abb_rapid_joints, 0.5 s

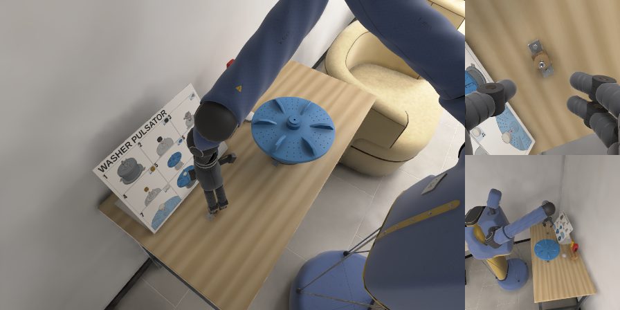R joints 119 -2 -113 101 -61 23 42, 634 220 140, 0 1 -100, -88 48 0, 58, tips 0 -41 177, 15 40 178, -15 40 178. Torso joints 604. Base. Camera 334 503 940, 34 -45 -82, -80 -60 0
MoveAbsJ [118.6,-2.1,-112.6,101.4,-61.1,23.4,42.3], vmax, fine, tool0;
g_MoveTo 58.4;
Set_thumb [0.0,-41.1,176.9];
Set_index [15.2,39.6,177.8];
Set_middle [-15.2,40.0,178.1];
Set_torso [603.9];
Set_base [0.0,0.0,0.0];

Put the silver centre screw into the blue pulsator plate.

MoveAbsJ [115.7,-2.8,-114.7,101.2,-59.5,20.1,42.5], vmax, fine, tool0;
g_MoveTo 29.1;
Set_thumb [0.0,-27.9,177.0];
Set_index [15.2,22.5,177.8];
Set_middle [-15.2,22.7,178.2];
Set_base [0.0,0.1,0.0];
